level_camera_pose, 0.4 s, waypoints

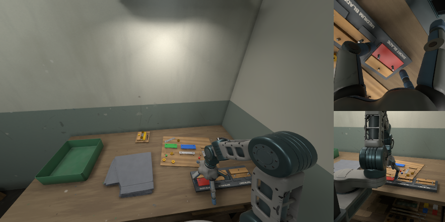R 232 719 362, 0 100 -1, -99 0 -12, 91, tips 0 -56 158, 116 0 145, 0 54 158, -117 0 144. Base. Camera 773, 0 52 85, 100 0 0
R558680340500600499401500488091t500500500i500500500m500500500r500500500 B500500500

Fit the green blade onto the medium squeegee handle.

R549673353500600500400500491103t500495500i508500494m500508500r492500494
